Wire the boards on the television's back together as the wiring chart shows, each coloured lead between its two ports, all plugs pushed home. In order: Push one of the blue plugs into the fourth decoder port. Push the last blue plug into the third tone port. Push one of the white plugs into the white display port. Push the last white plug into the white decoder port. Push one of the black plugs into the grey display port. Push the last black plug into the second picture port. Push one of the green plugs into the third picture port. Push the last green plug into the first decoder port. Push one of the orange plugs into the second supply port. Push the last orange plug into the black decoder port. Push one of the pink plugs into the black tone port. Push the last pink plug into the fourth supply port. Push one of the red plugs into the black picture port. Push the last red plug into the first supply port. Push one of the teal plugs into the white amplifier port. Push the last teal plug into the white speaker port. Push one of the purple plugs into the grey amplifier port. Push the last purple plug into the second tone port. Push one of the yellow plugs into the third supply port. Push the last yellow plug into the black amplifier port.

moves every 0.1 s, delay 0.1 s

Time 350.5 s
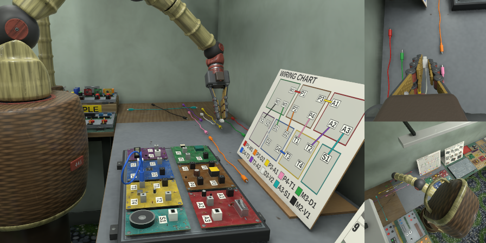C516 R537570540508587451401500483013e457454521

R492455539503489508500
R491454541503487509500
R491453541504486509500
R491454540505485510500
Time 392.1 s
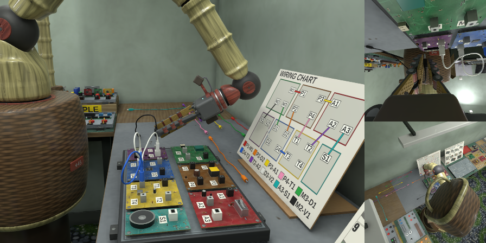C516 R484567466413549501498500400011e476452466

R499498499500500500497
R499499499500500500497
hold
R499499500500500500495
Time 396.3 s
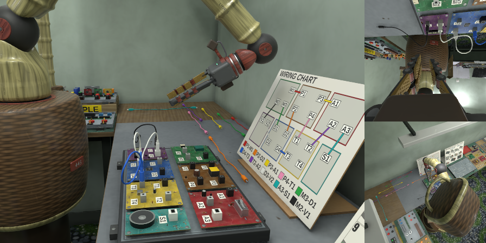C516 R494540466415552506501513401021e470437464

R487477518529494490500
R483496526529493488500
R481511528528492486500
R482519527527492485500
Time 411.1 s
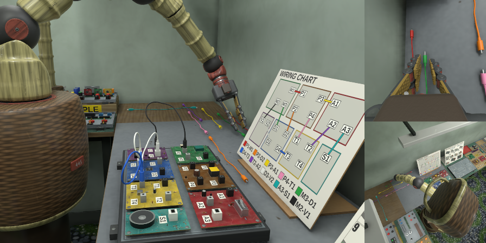C516 R555581536535581454406531482021e463457522

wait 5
R499498499
hold
hold
hold
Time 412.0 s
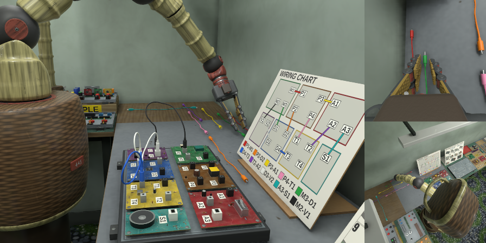C516 R555582536535582454407531482021e463457522

R499498498500501500500
R500499496501502500500
R501501495502502500500
R501501496
R501501497
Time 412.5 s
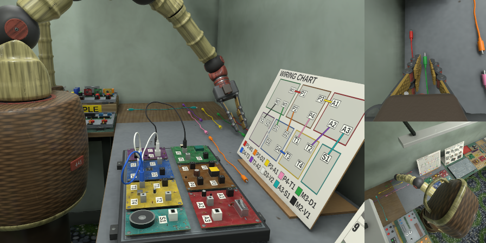C516 R556582535534582455406531485022e463458521

R500501499
R500502499
R500501499
R500501498
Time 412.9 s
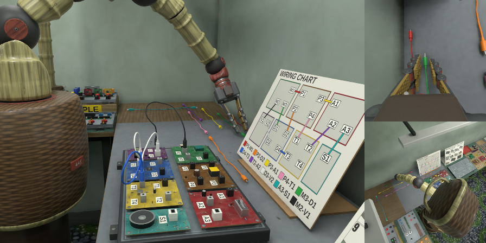C516 R557584534534582455406531485021e464459521

R500500497
R500501496
R501501496
R501501496
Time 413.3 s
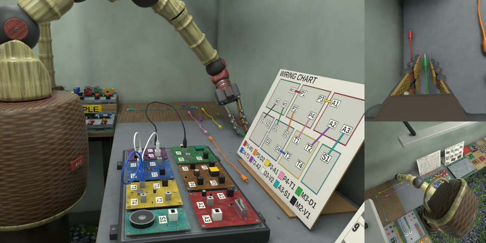C516 R557585533534582455406531485022e465460521

R500500496
R500501495
R500502495
R498498500
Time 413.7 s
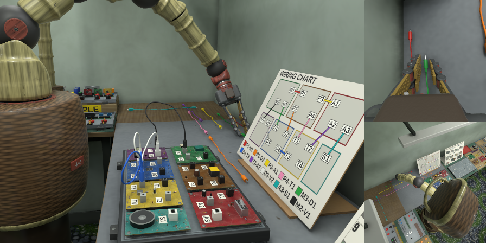C516 R558586532534582455406531485021e465460520

hold
hold
hold
hold
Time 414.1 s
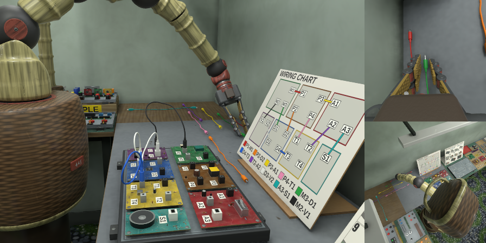C516 R558586532534582455406531485021e465460520

hold
R499500499500500500486
R499501499
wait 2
R499501499
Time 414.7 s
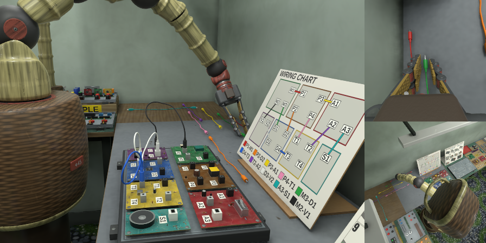C516 R558586532534582455406530485020e465461520

hold
hold
hold
R498492499
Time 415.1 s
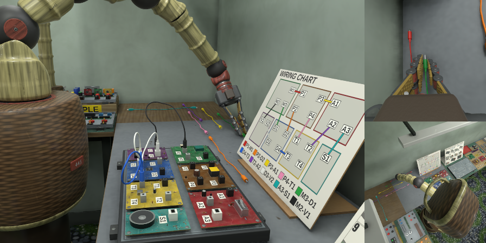C516 R558586532534582455406531485011e465461520

R498483500
R498474504
R496469509
R494466518500500500500
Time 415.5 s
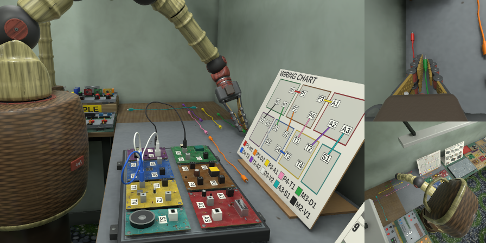C516 R558581533534582455406531485011e464457520

R494462526
R492458533501502501500
R490455537502504502500
R489453540503505502500
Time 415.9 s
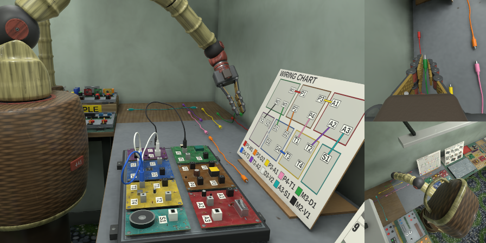C516 R555565544534583455406531486011e459450523

R488452541503506503500
R487452540504506503500
R486453539504506503500
R485453536505506503500
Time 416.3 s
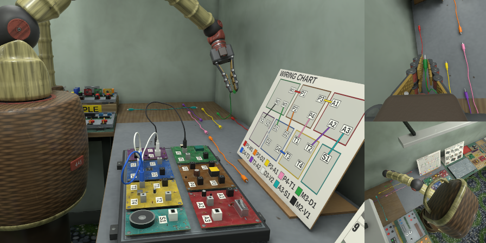C516 R551546562527586457404528495011e455446529

R483453536505507503500
R483453535506507504500
R482452535506506504500
R481449531506506504500
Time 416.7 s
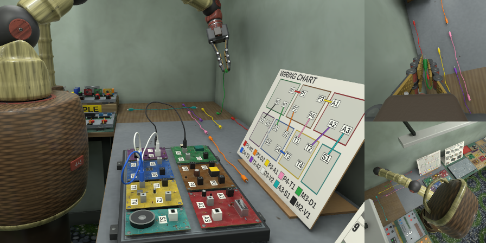C516 R544526579520590461403524506011e454446534

R478448523506507503500
R477456503506506503500e496488499
R476466484506504503500e489462484
R476471471506504503500e486456476
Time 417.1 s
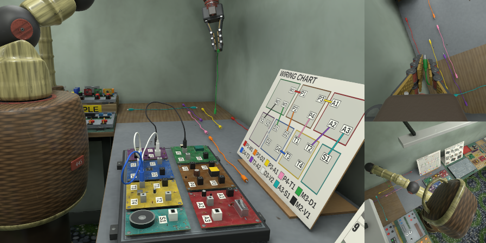C516 R537506589512594467403518516011e451443536

R478480462506505503500e486459470
R481489456506505503500e486462466
R483495450507505503500e485465463
R484497447507504503500e484468462
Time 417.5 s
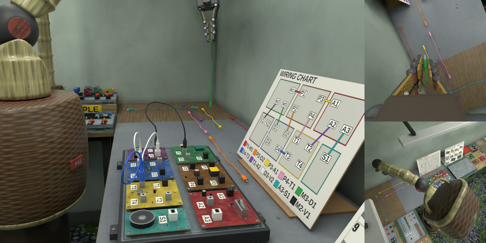C516 R527498573507597476404513524011e443419520

R483496445507504503500e483471463
R482496445506504502500e482474464
R480498444506503502500e480477465
R479498443506503502500e479480466
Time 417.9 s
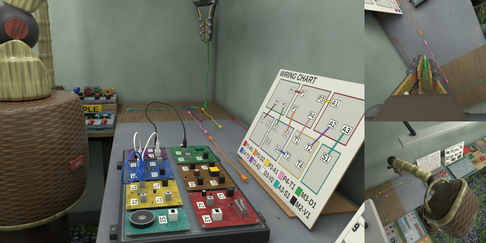C516 R521497549503599486405507531011e433404501

R479500443505503502500e479483468
R479501445504502501500e480486472
R480504450503501501500e482489477
R482507456502501501500e487493482
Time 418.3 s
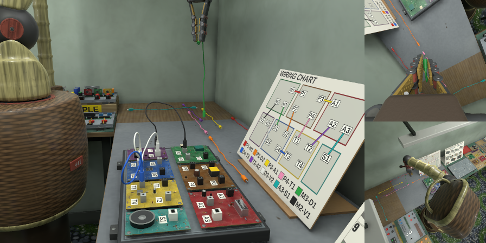C516 R512498525501600496406502535011e421395485

R485509464e491496487
R487510470e494498491
R490508477e497499494
R492505483
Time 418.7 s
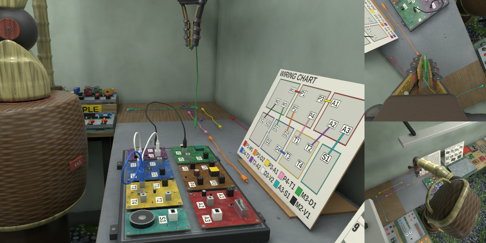C516 R506503509499600498407500536011e414392478

R495502490
R497500496
hold
hold
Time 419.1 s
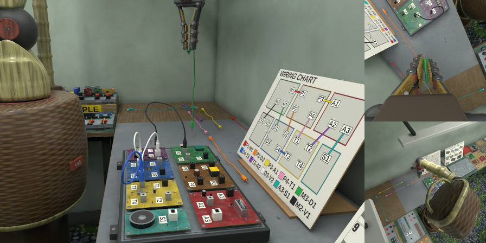C516 R504505504499600497407500536011e413391477

hold
hold
hold
hold
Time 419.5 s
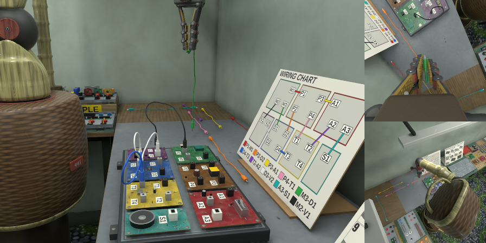C516 R504505504499600497407500536011e413391477

hold
hold
R500505501
R502513501
R501517491
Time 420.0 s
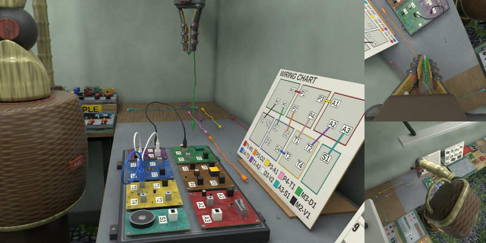C516 R504507505499600497407500536011e413391477

R499517479
R496519468
R494521461501500500500
R496525460506498507500
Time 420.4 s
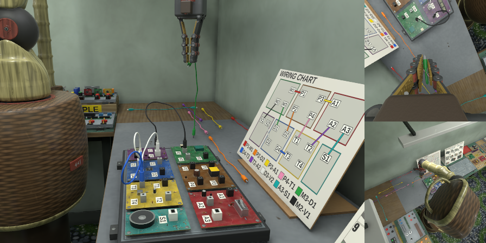C516 R504516495499600498407500536011e416393475

R500528461512495513500
R503531463519494515500
R502531466524496513500
R498528467528498507500
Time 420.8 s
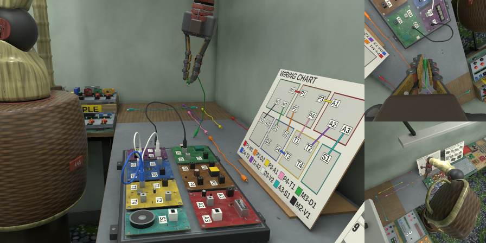C516 R505529478480596520407475527011e430399467

R496525468530500501500
R495523469529503494500
R495524470527506489500
R494525471524509485500
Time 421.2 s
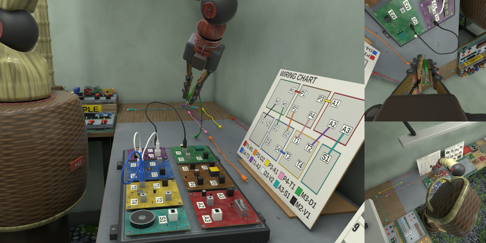C516 R504540465482578559407467515011e444410449

R494525471521512482500
R494526471517514479500
R493528472513515479500
R494530476507513483500
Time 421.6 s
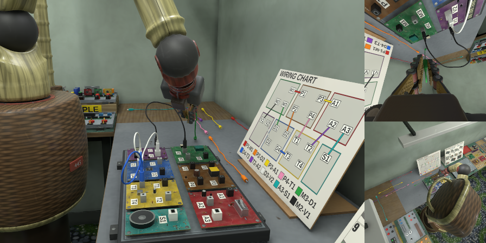C516 R502552452514557581404488525011e445422428

R496531482503509489500
R498527489501504495500
R499521495
R499511499
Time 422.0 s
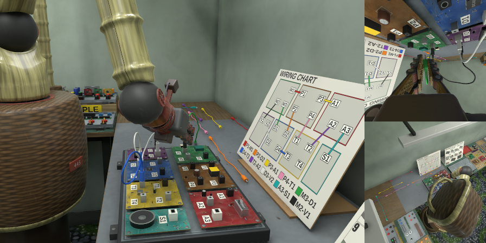C516 R501565445531549582406499535011e445434416

hold
hold
hold
hold
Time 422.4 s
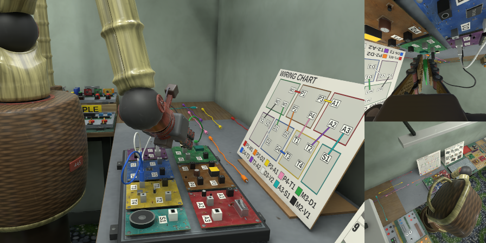C516 R501567444531549581407500535011e446436414

hold
R500499501
R500499502
hold
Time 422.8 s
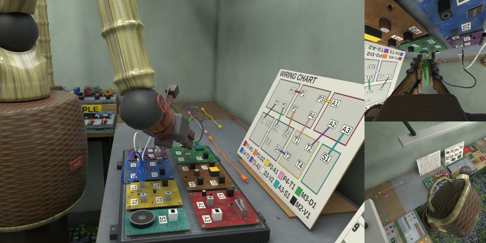C516 R501567445530549581406499535011e446436415

hold
hold
hold
R499500501500500500490
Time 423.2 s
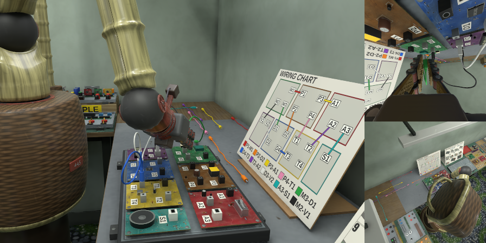C516 R501567445530549581406499535011e446436415

R499502501499500500500
R499503502
R499504502
R499504502
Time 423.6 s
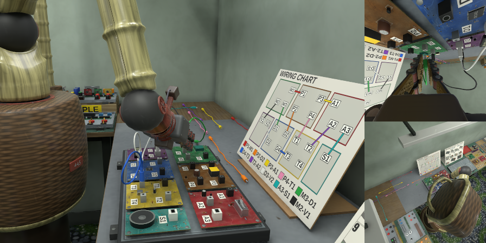C516 R501568445530550581406500535010e447437415

R499503501
R499503501
R499503500
R500503500
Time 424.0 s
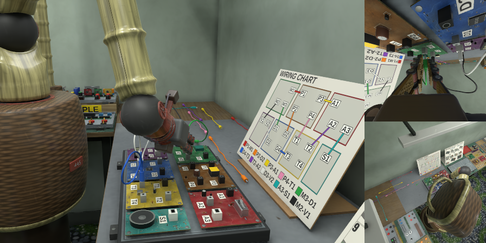C516 R501571445530550581406500535010e448439414

R500503500
R499504501499500500500
R499505501
R499506501
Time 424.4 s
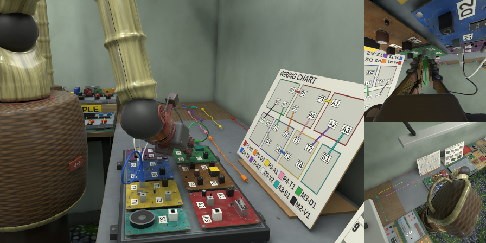C516 R501573445530550581406500535010e448440414

R500505500
R500506500
R500508501
R500507501
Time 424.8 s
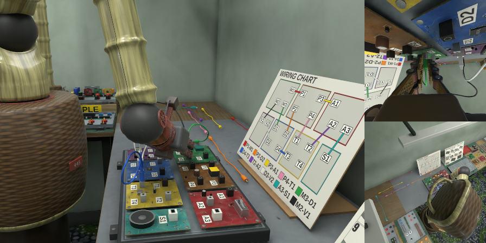C516 R501574445530550581406500535010e449442413

hold
hold
R499502501
R499499501498500500511
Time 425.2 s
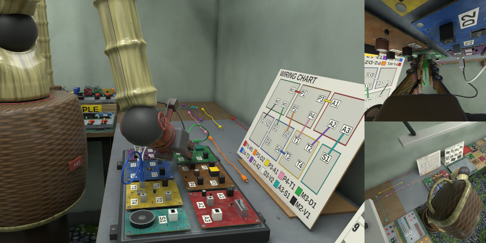C516 R501575445530549582406500535010e449443412

hold
hold
R499499500
hold
